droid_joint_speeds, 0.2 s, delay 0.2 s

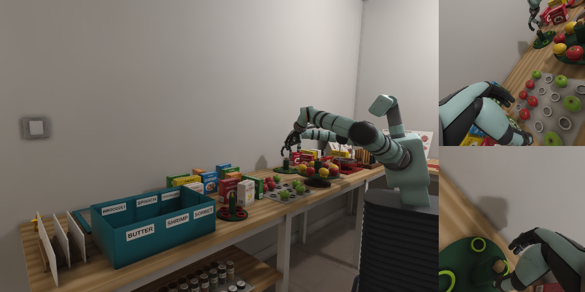R joints 95 47 -66 46 86 -75 58, 768 -295 121, 0 -1 -100, 97 -25 0, 51, tips 13 8 104, 18 71 105, 3 72 105. L joints 122 99 -87 107 131 -74 26, 522 302 272, 0 0 -100, -86 50 0, 57, tips 13 -4 104, 18 -74 106, 4 -74 106. Torso joints 155. Base. Camera 103 1594 479, 56 -82 -15, -83 -56 1

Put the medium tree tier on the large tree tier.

[-0.15, -0.03, -0.01, 0.03, -0.11, 0.15, 0.07, 0.46, 0.000, 0.026, 0.000, 0.000, -0.021, 0.000, 0.000, -0.025, 0.000, 0.00, 0.01, 0.00, 0.00, 0.00, 0.00, 0.00, 0.29, 0.000, 0.000, 0.000, 0.000, 0.000, 0.000, 0.000, 0.000, 0.000, 0.000, 0.000, 0.000, 0.00]
